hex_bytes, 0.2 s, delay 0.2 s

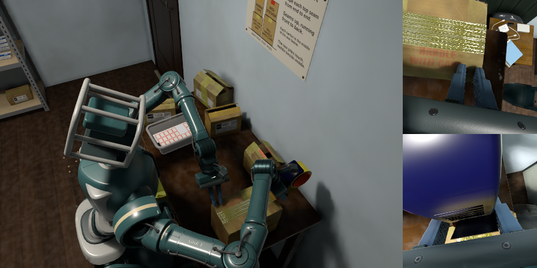R 270 964 607, 39 90 18, 42 -1 -91, 58. L 41 964 565, 19 84 -51, -94 0 -35, 14. Base. Camera 1895, -1 73 68, 100 2 0

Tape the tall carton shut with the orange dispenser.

80080080080080080090A800800800800800800E04800800800
